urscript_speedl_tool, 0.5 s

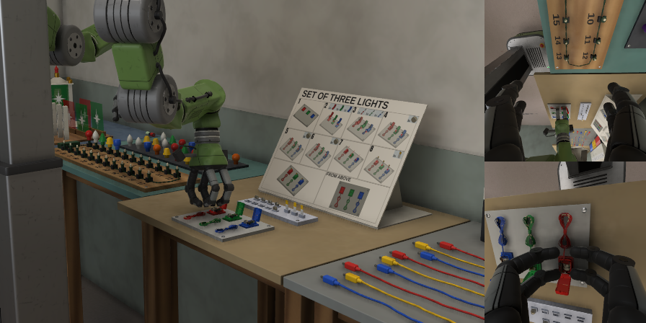R -75 466 1624, 4 97 -24, -60 21 77, 13, tips 18 -15 130, 18 14 131, -18 15 131, -18 -15 130. L -264 289 1929, 21 93 -31, 82 1 57, 126, tips 18 74 147, 18 -74 147, -18 -74 147, -18 74 147. Base. Camera 489, 0 21 98, 100 0 0

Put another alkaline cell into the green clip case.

speedl(in_tool([-0.038, -0.042, -0.058, -0.01, -0.08, -0.01]), a=5) # right
rq_move(228) # right
set_thumb([0.000, 0.000, 0.000]) # right
set_index([0.000, 0.000, 0.000]) # right
set_middle([0.000, 0.000, 0.000]) # right
set_ring([0.000, 0.000, 0.000]) # right
speedl(in_tool([0.000, 0.000, 0.000, 0.00, 0.00, 0.00]), a=5) # left
rq_move(0) # left
set_thumb([0.000, 0.000, 0.000]) # left
set_index([0.000, 0.000, 0.000]) # left
set_middle([0.000, 0.000, 0.000]) # left
set_ring([0.000, 0.000, 0.000]) # left
set_base([0.000, 0.000, 0.000])
